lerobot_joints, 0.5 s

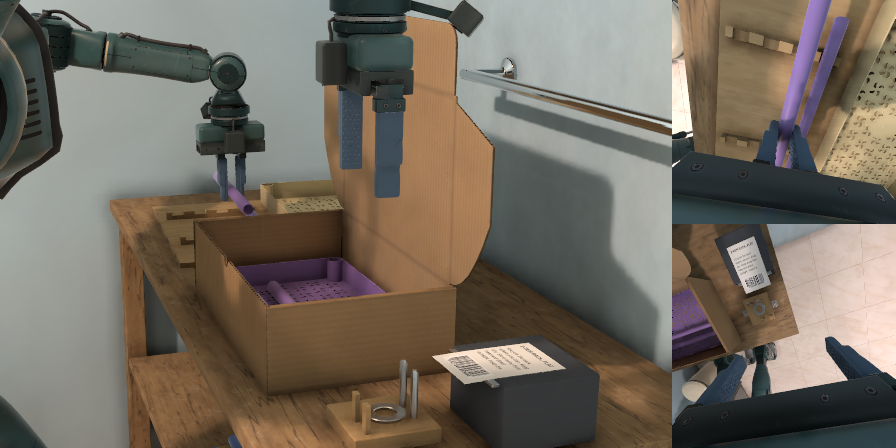R joints -26 127 29 95 123 -86 21, 436 -377 298, 0 0 -100, 0 -100 0, 110. L joints 83 76 -93 84 89 -79 -79, 439 503 75, 1 -1 -100, 100 5 1, 17. Torso joints 291. Base. Camera 185 -1273 493, 23 94 -26, 97 -24 0
{"right_j1.pos": -25.6, "right_j2.pos": 127.2, "right_j3.pos": 29.5, "right_j4.pos": 94.6, "right_j5.pos": 122.9, "right_j6.pos": -86.2, "right_j7.pos": 21.2, "right_grip.pos": 100, "left_j1.pos": 83.0, "left_j2.pos": 76.4, "left_j3.pos": -92.9, "left_j4.pos": 84.5, "left_j5.pos": 89.5, "left_j6.pos": -79.4, "left_j7.pos": -79.0, "left_grip.pos": 15, "t1.pos": 291.2, "forward.pos": 0.0, "left.pos": 0.0, "turn_left.pos": 0.0}

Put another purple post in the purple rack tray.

{"right_j1.pos": -25.6, "right_j2.pos": 127.2, "right_j3.pos": 29.5, "right_j4.pos": 94.6, "right_j5.pos": 122.9, "right_j6.pos": -86.1, "right_j7.pos": 21.2, "right_grip.pos": 100, "left_j1.pos": 87.7, "left_j2.pos": 69.5, "left_j3.pos": -89.1, "left_j4.pos": 99.0, "left_j5.pos": 89.0, "left_j6.pos": -88.4, "left_j7.pos": -57.1, "left_grip.pos": 0, "t1.pos": 291.1, "forward.pos": 0.1, "left.pos": 0.0, "turn_left.pos": 0.0}
